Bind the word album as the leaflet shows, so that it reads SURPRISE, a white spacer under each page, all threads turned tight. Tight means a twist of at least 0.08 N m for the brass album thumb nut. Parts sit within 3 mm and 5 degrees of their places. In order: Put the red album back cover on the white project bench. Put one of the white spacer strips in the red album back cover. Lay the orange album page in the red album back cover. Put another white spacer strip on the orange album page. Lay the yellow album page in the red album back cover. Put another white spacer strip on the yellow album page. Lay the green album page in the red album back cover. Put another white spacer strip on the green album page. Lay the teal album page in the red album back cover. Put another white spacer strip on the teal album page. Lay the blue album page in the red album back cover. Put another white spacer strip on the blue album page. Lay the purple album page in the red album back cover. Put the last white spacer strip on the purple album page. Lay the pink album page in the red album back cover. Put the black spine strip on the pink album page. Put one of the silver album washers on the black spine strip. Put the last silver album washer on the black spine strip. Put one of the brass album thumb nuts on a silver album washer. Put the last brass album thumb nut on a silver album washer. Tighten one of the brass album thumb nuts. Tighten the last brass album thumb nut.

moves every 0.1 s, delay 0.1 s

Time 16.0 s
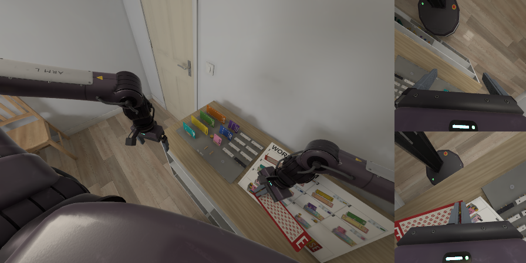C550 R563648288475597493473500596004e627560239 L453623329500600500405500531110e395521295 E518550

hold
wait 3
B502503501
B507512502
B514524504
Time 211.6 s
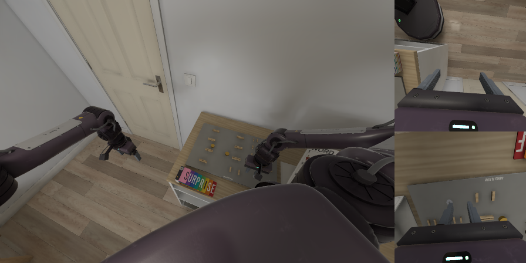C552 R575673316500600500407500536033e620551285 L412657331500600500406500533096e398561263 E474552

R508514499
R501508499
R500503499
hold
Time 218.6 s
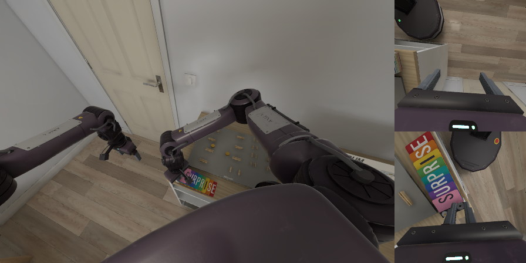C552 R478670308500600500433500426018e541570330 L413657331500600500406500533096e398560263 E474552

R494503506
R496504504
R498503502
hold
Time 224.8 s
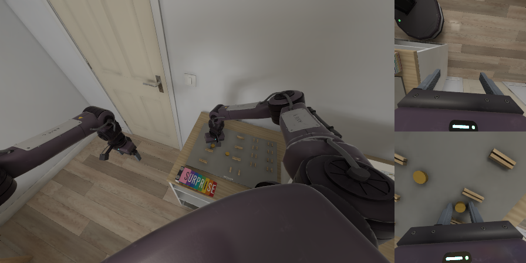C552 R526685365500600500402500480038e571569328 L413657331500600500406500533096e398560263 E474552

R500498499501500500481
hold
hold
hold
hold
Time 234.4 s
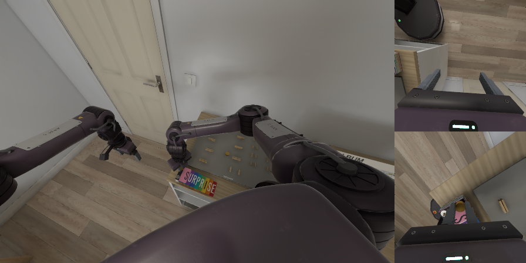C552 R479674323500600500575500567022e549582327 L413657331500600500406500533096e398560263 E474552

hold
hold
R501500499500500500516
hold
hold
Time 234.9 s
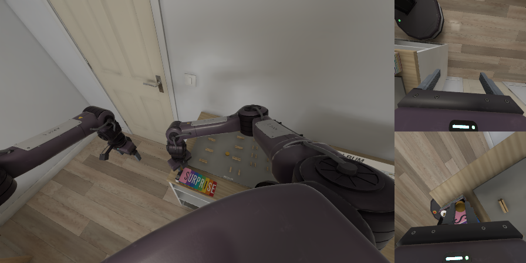C552 R479674322500600500575500567022e549582326 L413657331500600500406500533096e398560263 E474552

hold
R500498499
R501488499e498489505
R503476500500498500500e498476510
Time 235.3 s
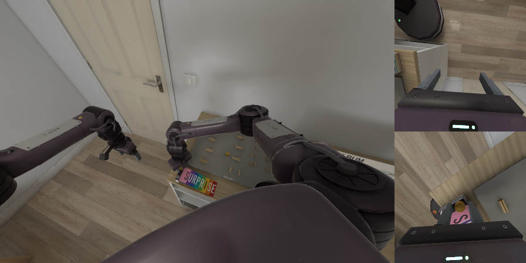C552 R479674322500600500575500567038e549582326 L413657331500600500406500533096e398560263 E474552

R514479504500486500500e507471511
R526490509500471500500e519477507
R533498512500463500500e525484503
R535501513500461500500
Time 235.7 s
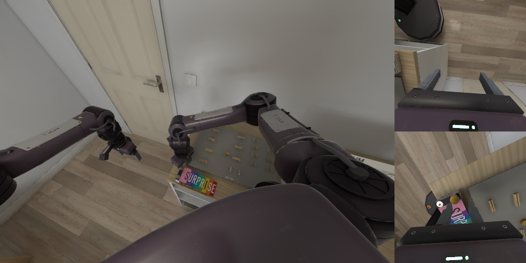C552 R485667325500600500558500582038e554572330 L413657331500600500406500533096e399560263 E474552

R535503513500461500500
R534503513500461500500
R534503512500461500500
R534502512500461500500
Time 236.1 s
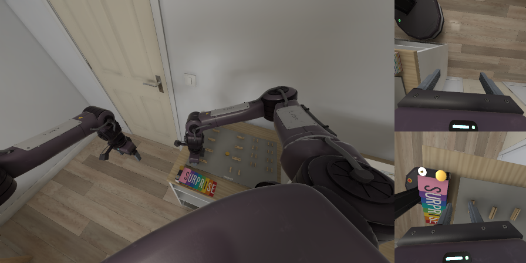C552 R500668331500600500502500600038e566567330 L413657331500600500406500533096e398560263 E474552

R534502513500461499500
R534502513500461500500
R534503513500461500500
R534503512500461500500
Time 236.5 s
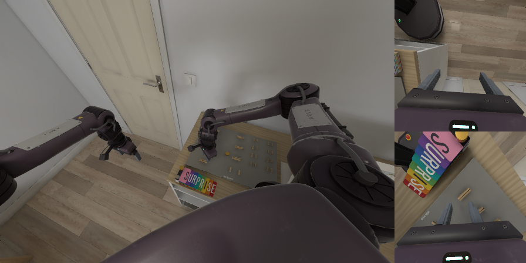C552 R515669337500600500446500584038e578562327 L413657331500600500406500533096e398560263 E474552

R533502512500461500500
R534502513501461500500
R534502513501460500500e514490493
R534503512500460500500
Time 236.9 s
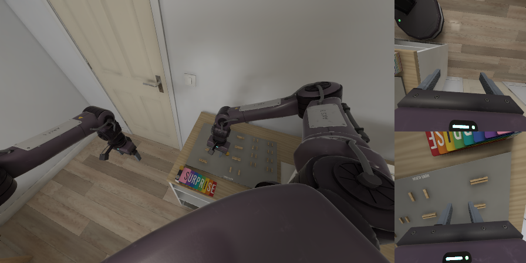C552 R530671343500600500408500539038e587559323 L413657331500600500406500533096e398560263 E474552

R532503512500462500500
R531504512500463500500
R523509508500473500500e505504496
R513516504501485500500e497510501
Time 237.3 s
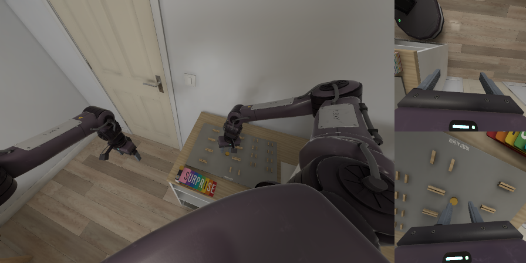C552 R544673349500600499402500481038e593556319 L413657331500600500406500533096e398560263 E474552

R505515500501494500500e495507503
R500507499500498500500e495505503
R499501499
hold
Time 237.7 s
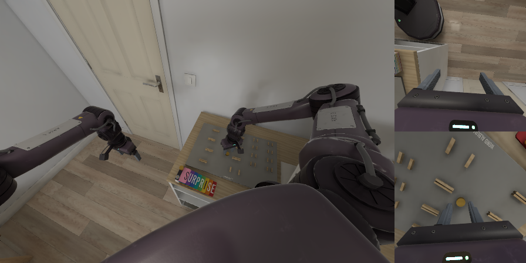C552 R547678351500600500405500467038e593558319 L413657331500600500406500533096e398560263 E474552

hold
hold
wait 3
R499498498
hold
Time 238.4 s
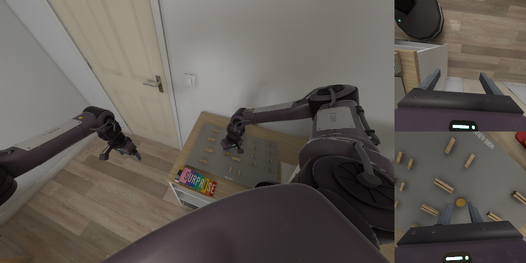C552 R548679351500600499405500468038e593559319 L413657331500600500406500533096e398560263 E474552

R499499499
hold
hold
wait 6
R500505498
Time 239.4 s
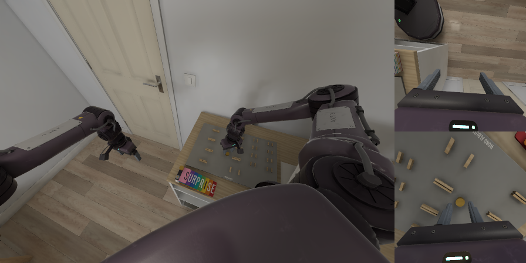C552 R547679351500600499405500468038e593559319 L413657331500600500406500533096e398560263 E474552

R500512498501499500500
R500514498
R500512498
R500506498
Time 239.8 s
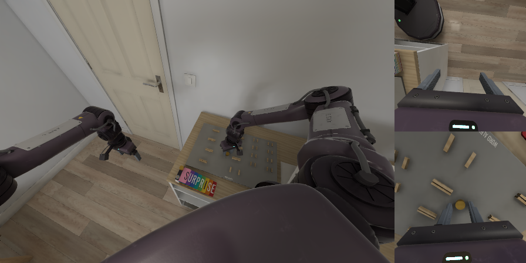C552 R547683350500600500406500467038e592561320 L413657331500600500406500533096e398560263 E474552

hold
hold
R500499499501500500481
hold
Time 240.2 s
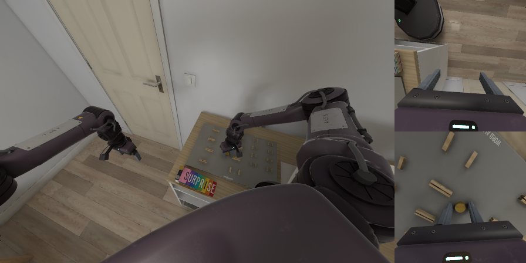C552 R547685350500600500406500467038e591562320 L413657331500600500406500533096e398560263 E474552

hold
hold
hold
hold
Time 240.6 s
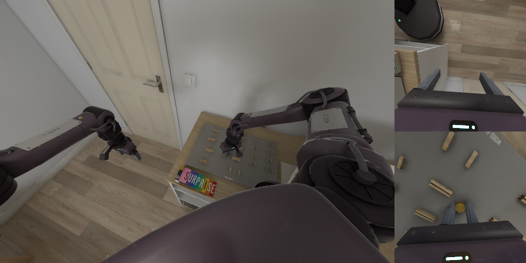C552 R547685350500600501406500467024e591562320 L413657331500600500406500533096e398560263 E474552

hold
R499499498500500499494
hold
R499499499500500500500
hold
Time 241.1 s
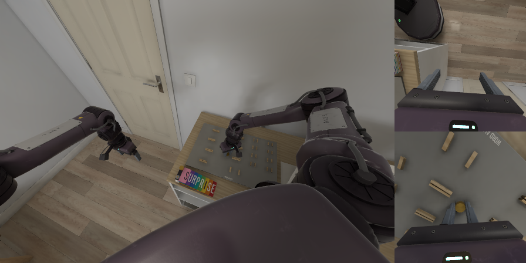C552 R547685350501600501406501467024e591562320 L413657331500600500406500533096e398560263 E474552

R500497499
R499485498500499500500
R494474496500495500500
R481475489500483500500
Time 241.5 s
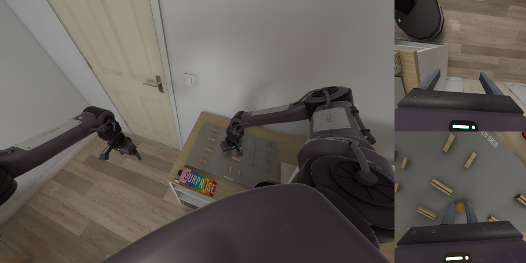C552 R547681350500600501406500465024e592561319 L413657331500600500406500533096e398560263 E474552

R468482483500470500500
R461488480500464499500e476496516
R460492480499463499500e472494518
R460493480499463500500
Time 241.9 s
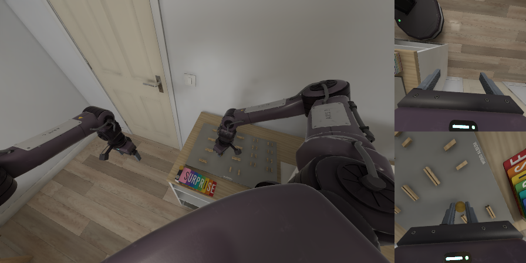C552 R533674343500600501431501428024e589557322 L412657331500600500406500533096e398560263 E474552

R460493479500463500500
R461493479500463500500
R461492478499463500500
R460492478499462500500
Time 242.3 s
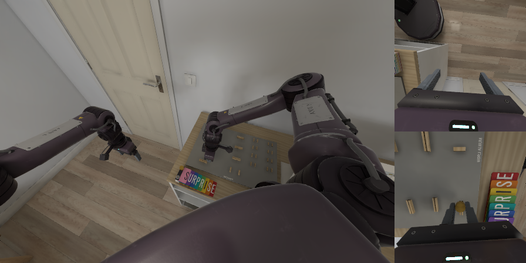C552 R516671334500600500481500402024e576556328 L413657331500600500406500533096e398561263 E474552

R459493479500462501500
R460493480500463501500e458495508
R461493480500463500500e454493506
R461493480500463500500
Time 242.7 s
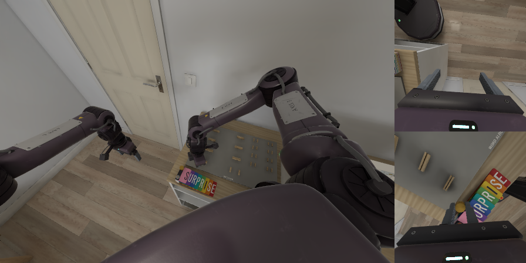C552 R498668325500600500539500408024e560554333 L413657331500600500406500533096e398560263 E474552

R460493479500463500500
R461493479500464500500
R465495481500467500500
R476505487500477501500
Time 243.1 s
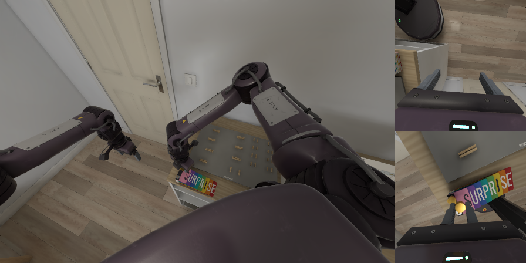C552 R481666317501600500582499443024e540552333 L413657331500600500406500533096e398560263 E474552

R488513493500488501500
R497511497500495500500
R500505499500498500500
hold
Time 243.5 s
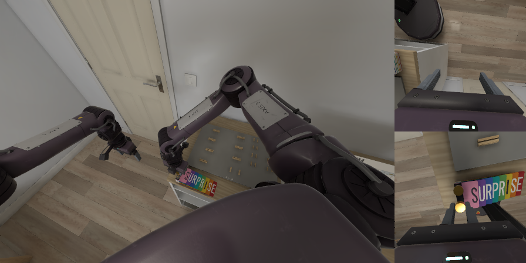C552 R476670314501600500591499458024e531553331 L413657331500600500406500533096e399560263 E474552

R501500499
hold
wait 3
R502500500
hold
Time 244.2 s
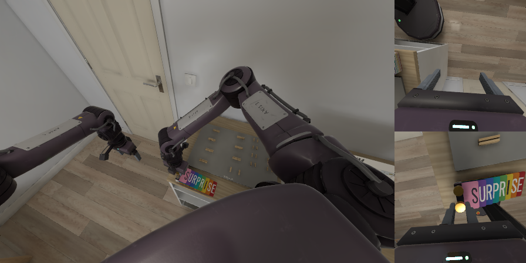C552 R476670314500600500591500458024e531554331 L413657331500600500406500533096e398560263 E474552

hold
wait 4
R499500495
R498501490
R498503490
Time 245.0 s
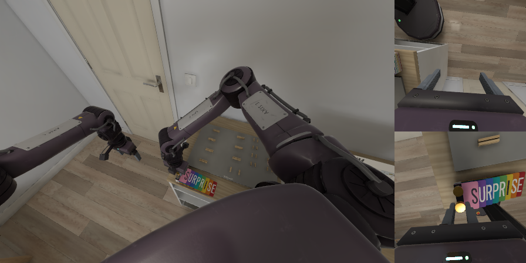C552 R476670314500600500591500458024e531554331 L413657331500600500406500533096e398560263 E474552

R499503493
R500502496
R500501498
hold
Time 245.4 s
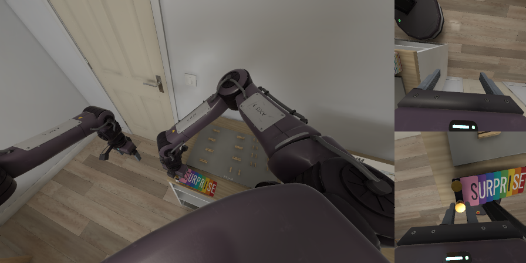C552 R475672311500600500591500458024e529555330 L413657331500600500406500533096e399560263 E474552

R501500499
hold
hold
R500501499
R500504499501500501500
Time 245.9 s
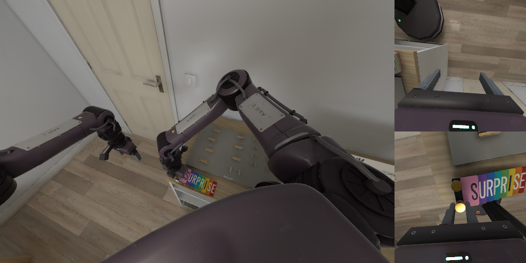C552 R475672311500600500591500458024e529556330 L413657331500600500406500533096e398560263 E474552

R501505499
R501504499
R501502499
hold
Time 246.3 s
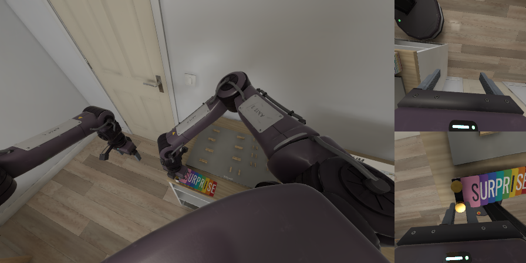C552 R475674311500600501591501458024e529557330 L413657331500600500406500533096e398560263 E474552

hold
R501501499500514500500
R501501499500530500500
R501501499500540500500
R501501499500546500500
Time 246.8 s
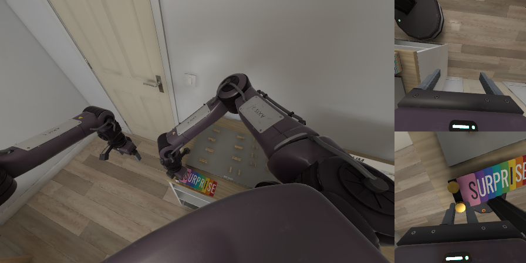C552 R475674311500600501580500440024e530559330 L413657331500600500406500533096e398560263 E474552

R501501499500549500500
R501501499500549500500
R501501499500549500500
R501501499500549500500
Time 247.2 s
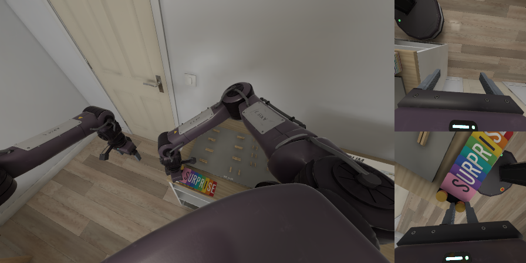C552 R475674311500600501521500402024e534566330 L413657331500600500406500533096e398560263 E474552

R500501499501550500500e504514497
R500501499501550500500
R500501499500549500500
R501501499500549500500
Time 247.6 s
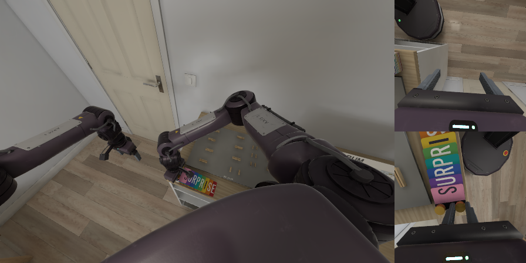C552 R475674311501600501449501414024e537572329 L413657331500600500406500533096e398560263 E474552

R501501499501550500500
R501501499501550500500
R501501499500549500500e503511496
R501501499500549500500
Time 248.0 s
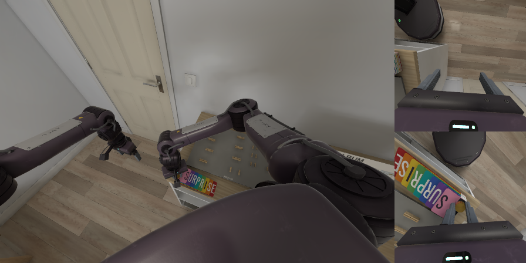C552 R475674310501600500404501471024e540578328 L413657331500600500406500533096e398560263 E474552

R501501499500549500500e499503499
R501501499500549500500
R501501499500549500500e499501499
R501501499500550500500e499499500
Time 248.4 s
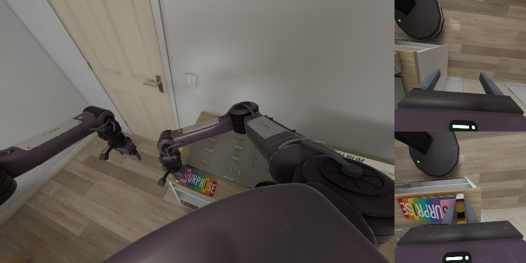C552 R475674310501600500410501543024e541580327 L413657331500600500406500533096e398560263 E474552

R501501499500549500500
R501501499500549500500e499502499
R501501499500549500500
R501501499500549500500e499502499
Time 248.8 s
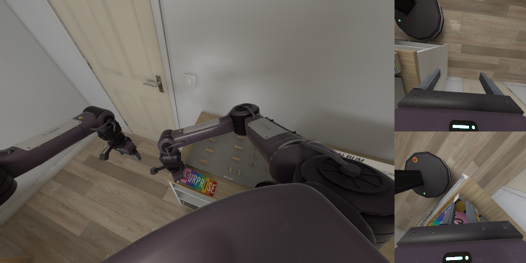C552 R474674311500600499463501593024e542581327 L413657331500600500406500533096e398560263 E474552

R501501499500550500500e499500500
R501502499500548500500
R501501499500543500500e499500500
R501501499500535500500
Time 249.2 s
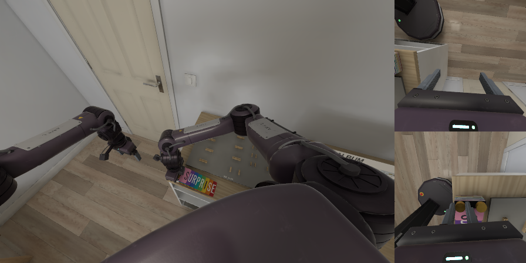C552 R474674311500600499535501594024e543582326 L413657331500600500406500533096e398560263 E474552

R501501499500521500500
hold
hold
hold
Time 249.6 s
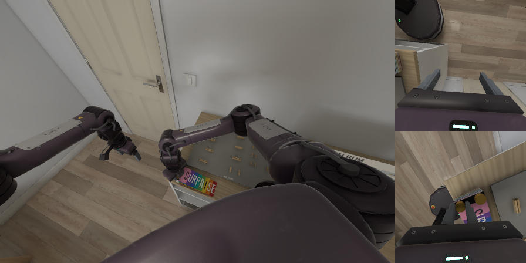C552 R474674311500600500564501577024e543582326 L413657331500600500406500533096e398560263 E474552

R501499499
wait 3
R500499499500500500513 L501499499500500500460
L501499499500500500460
L501499498500500500460
hold
L500499499500500500460
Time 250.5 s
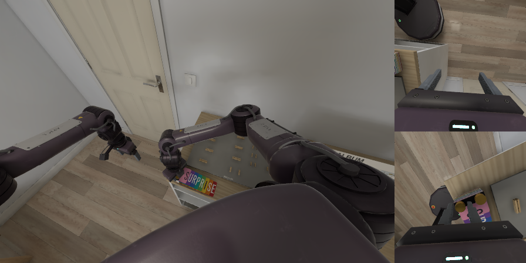C552 R474674310500600499564501577037e543582326 L413657331500600500406500533084e398560263 E474552

L501500499500500500460
R501500500
hold
hold
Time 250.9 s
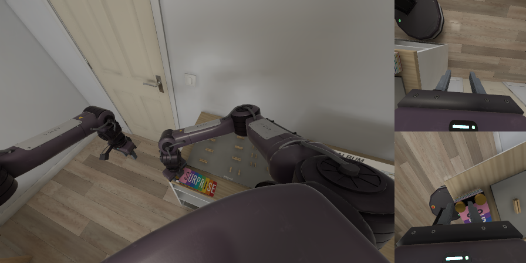C552 R474674311500600499564501577037e543582326 L413657331500600500406500533038e399560263 E474552

hold
R501495499 L505499497
R502486498e498488505 L517500493500499500500
R509481497501499501500e507487506 L533502488500497500500
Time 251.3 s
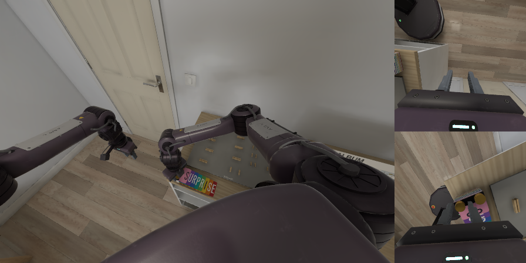C552 R475673311500600499564501577037e543582326 L415657330500600500405500533037e399561263 E474552

R526486493503495503500e528491505 L548504483500495501500
R542495489504491505500 L558504480500494501500
R551502488504490506500 L563504479500494500500
R554507487504490507500 L563505479500493500500
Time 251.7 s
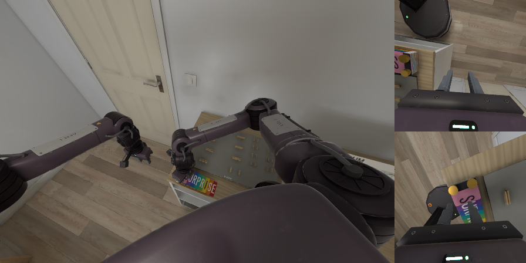C552 R487668308494600504556500583037e555577329 L436659323500600500403500525037e400564264 E474552

R553509486504489507500 L562506479500493500500e523505516
R551508486504489507500 L559506479500494500500e526501518
R548507486504490507500 L557506480500494499500e528506516
R540508488503492506500 L549508482500495499500e529505515
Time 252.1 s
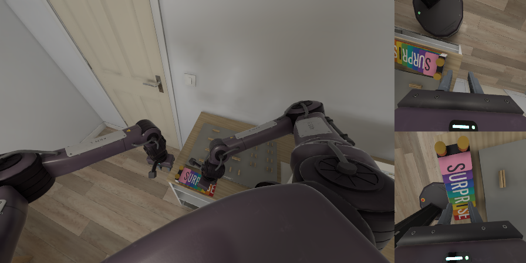C552 R510672302482598508543501590037e584573321 L463662315499600500401499516037e408567270 E474552

R524511493502495503500 L530514488500497500500e522501511
R510511497501497502500 L512516494
R502508499 L502511498
R500504499 L499504499500500499500
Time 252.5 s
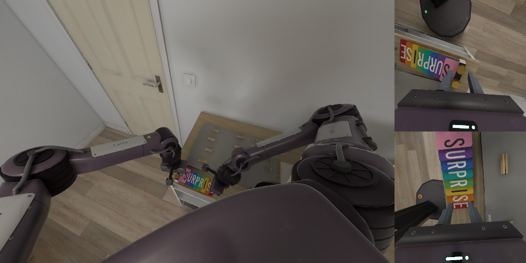C551 R519676300477597509536500593037e598569312 L474668311499600500401499512037e417569275 E474552

hold
L501499498
hold
hold
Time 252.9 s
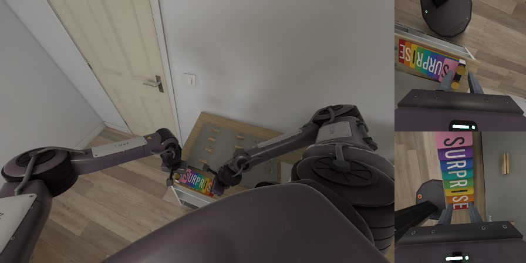C552 R520677300477597509536500593037e600569311 L475668311500600500401500512037e418570275 E474552

hold
hold
R498499499 L497500499
R498499498 L497500498
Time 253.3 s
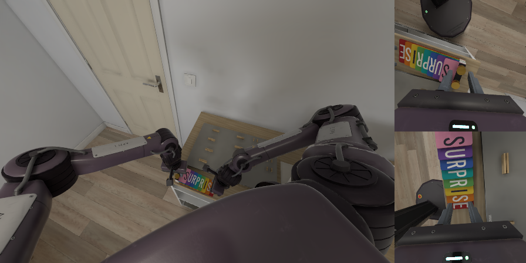C552 R519677300477597508536500593037e600569311 L474668311500600500401500512037e418570275 E474552

R498499498
hold
hold
R500500499501500500540
R500500499501500500540
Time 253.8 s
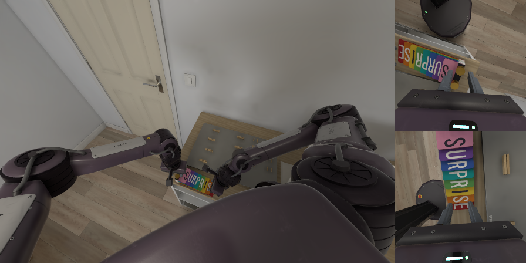C552 R519677300477597508536500593037e599569311 L474668311500600500401500512037e417570274 E474552

R500499499500500500540
R500499499500500500540
R499499499500500500540
R500500498500500500540
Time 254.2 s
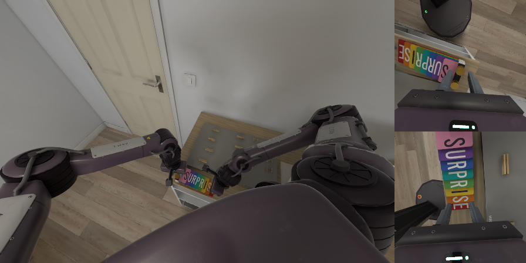C552 R519677300477597509536500593049e599569311 L474668311500600500401500512037e417570274 E474552

R500500499500500500534
hold
hold
hold
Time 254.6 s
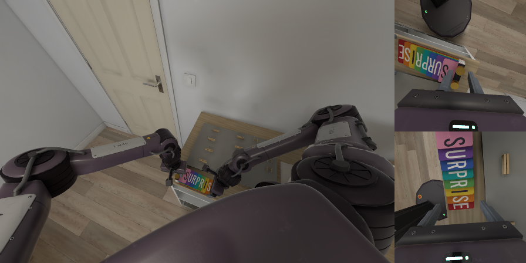C552 R519677300477597509536500593098e599569311 L474668311500600500401500512037e417570274 E474552

hold
hold
hold
hold
R500499498
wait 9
R499506499 L500505498
R497512500 L500511498
R496515500 L500513498
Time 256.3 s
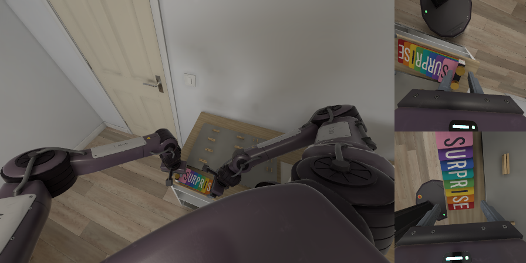C552 R519678300477597509536500593098e599570311 L474669311500600500401500512037e417570274 E474552

R497515501 L499511499
R497514500501499500500 L500506498
R497511499
R498506499
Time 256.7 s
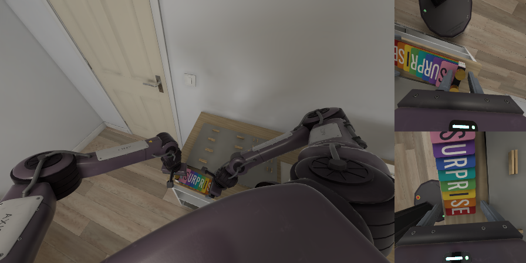C552 R518685301477597509536500593098e596574313 L474674311500600500401500512037e419573274 E474552

L499499499
hold
hold
hold
